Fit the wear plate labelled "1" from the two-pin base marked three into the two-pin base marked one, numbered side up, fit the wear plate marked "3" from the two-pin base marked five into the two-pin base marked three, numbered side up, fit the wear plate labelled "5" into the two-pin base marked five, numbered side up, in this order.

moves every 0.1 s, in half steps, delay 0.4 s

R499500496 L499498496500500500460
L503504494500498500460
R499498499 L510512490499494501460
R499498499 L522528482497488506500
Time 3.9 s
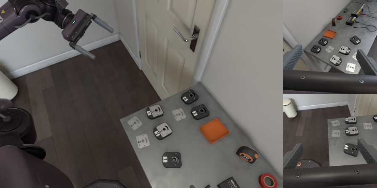C557 R514646259461550577590501544110e509635141 L461616378582544463449525418110e353595339

L535548472497482508460
L548562463496478510473
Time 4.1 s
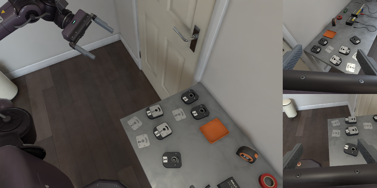C557 R514646259461550577590502544110e509635141 L461616378582544463449525418110e353595338

L555570459494474511500
L558574459494472514500
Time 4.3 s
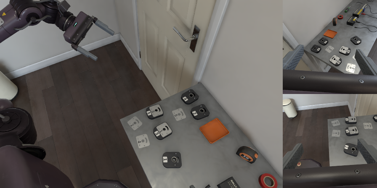C557 R514646259461550577590502544110e509635141 L463619377582545465451524416097e352596338

L556576457494470514500
L556578457493470513500
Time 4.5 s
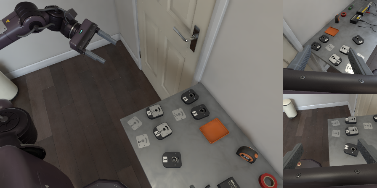C557 R514646259461550577590502544110e509635141 L466623375583546469455522413075e352599338

L555578459493472513500
L555578459494472514500e544514552
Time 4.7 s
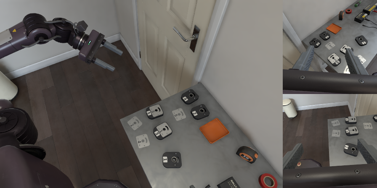C557 R514646259461550577590502544110e509635141 L474633369583550478465517408063e351601338

L556578457494470514500e555520561
L555578456494470514500e572524567
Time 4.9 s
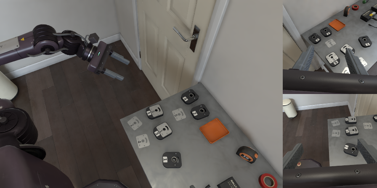C557 R515646259461550577590502544110e509635141 L480642365583554486475513404063e352601340

L553578457494470514500
L553578457495472513500
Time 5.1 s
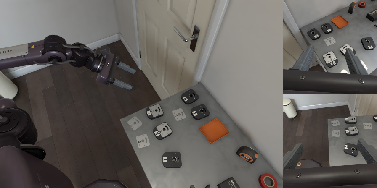C557 R514646259461550577590502544110e509635141 L486650360581558492484509402063e356602344

L553578457494472514500
L553578457494470514500
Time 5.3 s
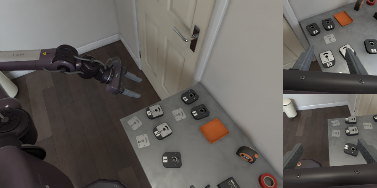C557 R514646259461550577590502544110e509635141 L491657357579561498493507401063e362604350

L553578457494470511500
L549578459494470514500
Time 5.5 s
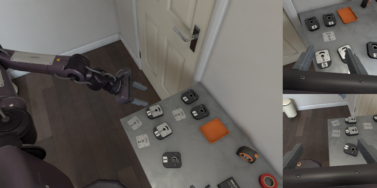C557 R515646259461550577590502544110e509635141 L499667351575566507506504400063e371607357

L543578461493470515500e637554505
L538574467494472511500e619544491
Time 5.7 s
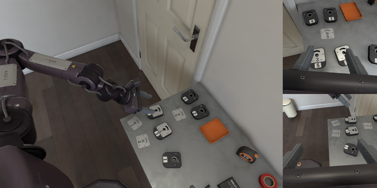C557 R515646259461550577590501544110e509635141 L503674348571569511514502401063e383612364

L529572475496476510500
L516562485497484508500
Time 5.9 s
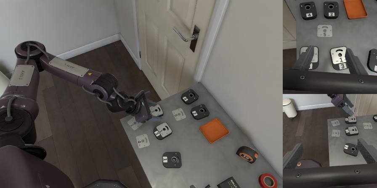C557 R515646259461550577590502544110e509635141 L511685342565574519528500404063e397618367

L504542493498490504500
L497522500499494501500
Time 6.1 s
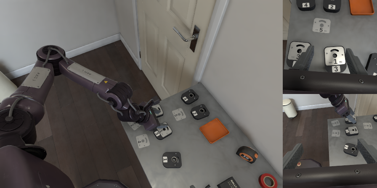C557 R515646259461550577590502544110e509635141 L516694338558578524538500408063e412624368

hold
L497500500
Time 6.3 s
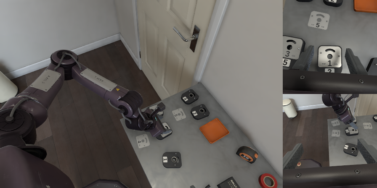C557 R515646259461550577590502544110e509635141 L519702335553580527546500411063e422629366

hold
hold
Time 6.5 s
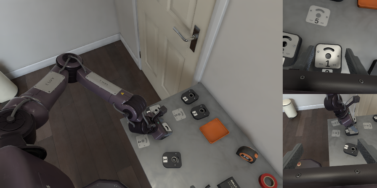C557 R515646259461550578590502544110e509635140 L519705335551581528548500412063e426632365

hold
hold
L497496500
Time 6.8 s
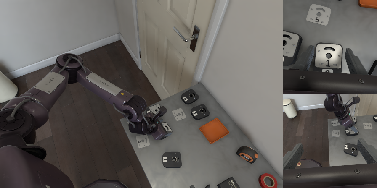C557 R514646259461550577590502544110e509635140 L519706335551581528549500413063e426632365

hold
L497498500
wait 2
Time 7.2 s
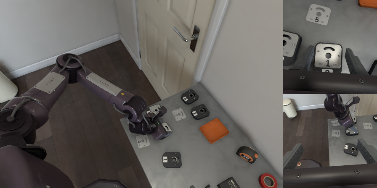C557 R515646259461550577590502544110e509635140 L519706335551581528549500413063e426632365

L499508501
L499516501500498500500
L499518501
L499514501
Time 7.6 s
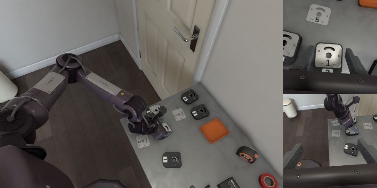C557 R515646259461550577590502544110e509635141 L519706335551581528549500413063e426632365

L497512500
L497508500
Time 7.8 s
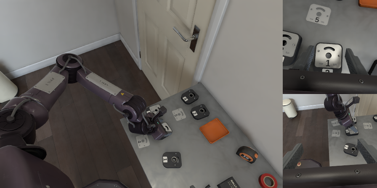C557 R515646259461550577590502544110e509635141 L519707335551581528549500413063e426632365

L500504500500500500500
L500502500
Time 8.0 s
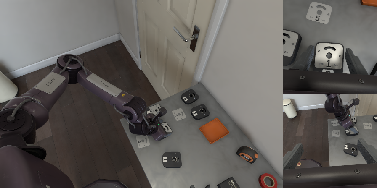C557 R515646259461550577590502544110e509635141 L519708335551581529550500413063e426633364

hold
L497500500500500500482
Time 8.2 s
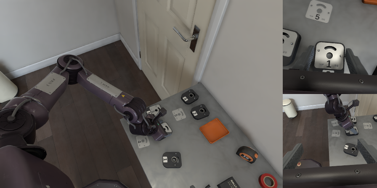C557 R515646259461550577590502544110e509635141 L519710335551581529550500413063e426633364

hold
hold
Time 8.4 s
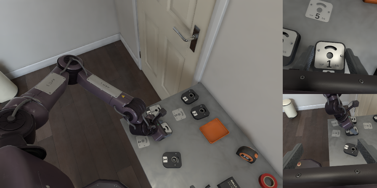C557 R515646259461550577590502544110e509635140 L519711336551581529550500413063e426634364

hold
hold
hold
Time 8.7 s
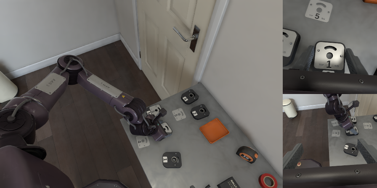C557 R515646259461550577590502544110e509635140 L519711336551581529550500413063e426634364

hold
L499496499
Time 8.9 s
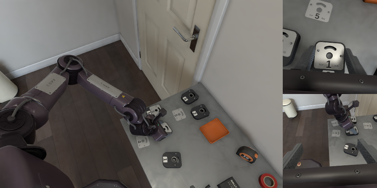C557 R515646259461550577590502544110e509635140 L519711336551581529550500413059e426634364

L499490499
L499482499
L499478501500500500500
L499478501
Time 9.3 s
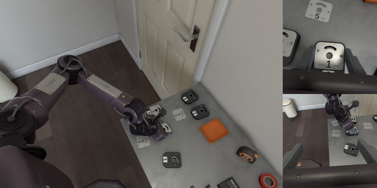C557 R515646259461550577590502544110e509635141 L519711335551581529550500413059e426634364

L499480499
L499488499
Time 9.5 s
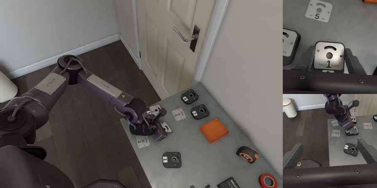C557 R515646259461550577590502544110e509635141 L519711335550581529550500413059e426633364

hold
hold
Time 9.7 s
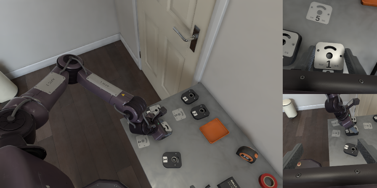C557 R515646259461550577590502544110e509635141 L519708336550582529550500413059e426633364

L502498490500504500500
L503498477500510500500
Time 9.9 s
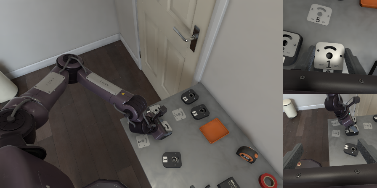C557 R515646259461550577590502544110e509635141 L519706335550581529549500413059e426632365

L509498458500518500500
L516498438500524500500
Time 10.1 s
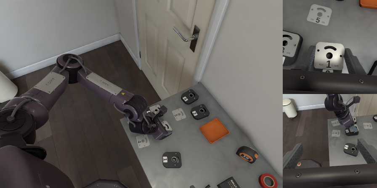C557 R515646259461550577590502544110e509635140 L519706335550582529550500413059e426632365

L519498427500528500500
L519498421500532500500
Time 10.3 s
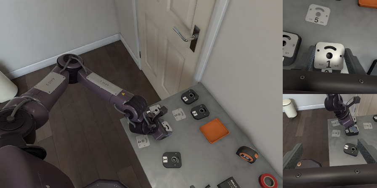C557 R515646259461550577590502544110e509635140 L519706334551582528548500412059e426632365

L519498418500534500500e534504489
L517498420499534499500e536498488
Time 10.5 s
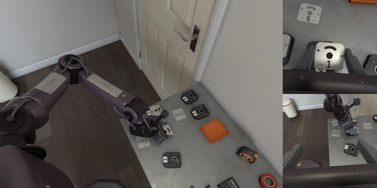C557 R515646259461550577590502544110e509635140 L521706329553582524541500409059e427633364

L517500428499532499500e531502487
L514506439500530500500
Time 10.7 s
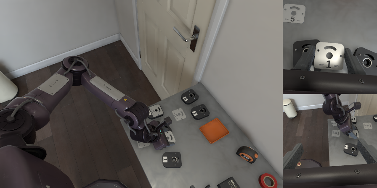C557 R515646259461550577590502544110e509635140 L523706320555582518530500405059e431634363

L507512461500520500500
L503514480499510499500
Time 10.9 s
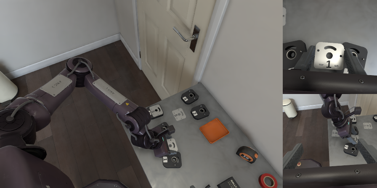C557 R515646259461550577590502544110e509635141 L524706314556582512521501402059e434634362

L499510493
hold
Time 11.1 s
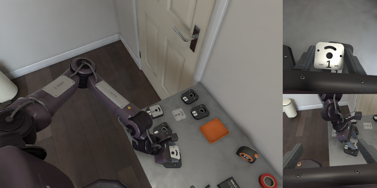C557 R515646259461550577590502544110e509635141 L527706304558582504506500400059e438634361

L497498500
hold
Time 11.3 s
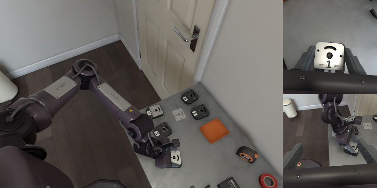C557 R515646259461550578590502544110e509635141 L528708300558582500499501400059e440635359

hold
L500500500500498500500
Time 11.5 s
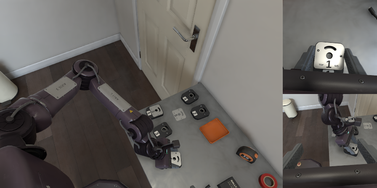C557 R515646259461550577590502544110e509635141 L528709300558582499498500400059e439636359

L500502500
L499506501500498500500
L497508500
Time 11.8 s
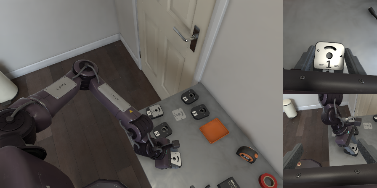C557 R515646259461550577590502544110e509635141 L528709300558582499498500400059e439636359

L497506500
L499504501
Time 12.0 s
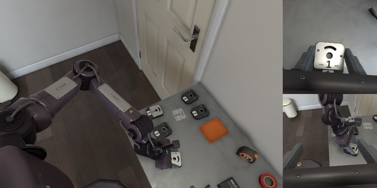C557 R515646259461550577590502544110e509635141 L528709300558582499499500400059e440636359

L499504501
hold
